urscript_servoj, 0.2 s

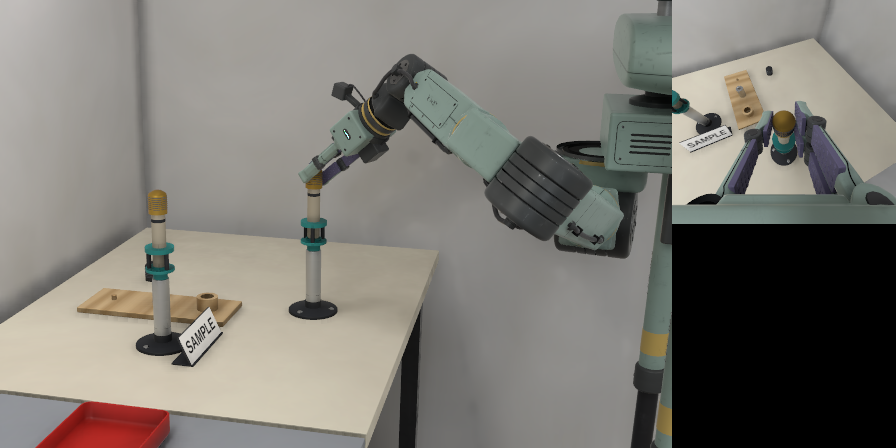R joints -80 106 58 136 89 60 -45, 670 -48 246, 70 -32 -64, -41 -91 0, 27. Torso joints 613. Base. Camera 310 1405 584, 21 -94 -28, -97 -22 1
servoj([-1.4003, 1.8543, 1.0157, 2.3720, 1.5530, 1.0550, -0.7861])
rq_move(199)
set_torso([0.613])
set_base([0.000, 0.000, 0.0000])

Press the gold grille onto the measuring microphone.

servoj([-1.4015, 1.8537, 1.0139, 2.3729, 1.5537, 1.0543, -0.7871])
rq_move(225)
